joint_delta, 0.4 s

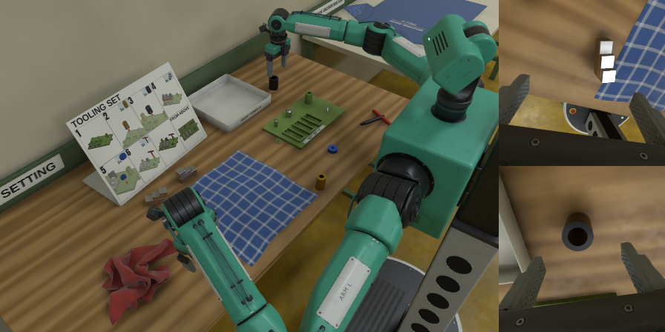R joints 88 34 -85 53 86 -92 22, 773 -353 95, 0 0 -100, -5 -100 0, 83. L joints -10 72 32 114 95 -108 30, 409 515 146, 6 -25 -97, 16 -95 25, 110. Torso joints 563. Base. Camera -62 946 1023, 43 -58 -69, -80 -60 -1

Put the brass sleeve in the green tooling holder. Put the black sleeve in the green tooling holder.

L634437350525505539576500 B500500500
